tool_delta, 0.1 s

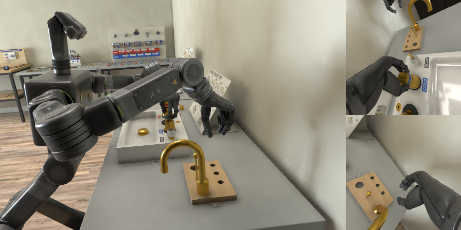R 111 297 679, 1 100 1, 88 -1 48, 27, tips 15 26 125, 24 68 126, 6 68 125, -10 41 66, -21 39 60. L -41 368 1048, 1 100 -1, -68 1 73, 29, tips 12 -21 124, 31 -62 124, 10 -69 124, -10 -43 56, -22 -41 51. Base. Camera 519, -2 33 94, 100 6 0

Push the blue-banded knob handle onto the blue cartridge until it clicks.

R500500500500500500499t500500500i500499500m500500500r500500500l500500500 L500502515499501500485t511447472i490522490m495527488r500500500l501501500 B500500500
